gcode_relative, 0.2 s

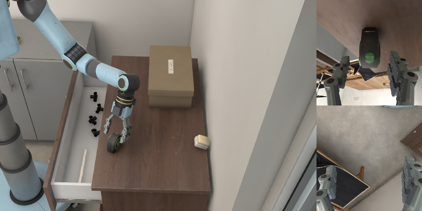R 379 -367 1099, 0 0 -100, 0 100 0, 104. L 535 257 1013, 13 -45 -88, 96 29 -1, 68. Camera 1317 -320 2174, -48 51 -71, 70 72 3

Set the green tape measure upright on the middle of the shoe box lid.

T2 G91 G1 X1.5 Y-5.1 Z-17.6 A-0.3 B-0.3 C1.9 S68.2
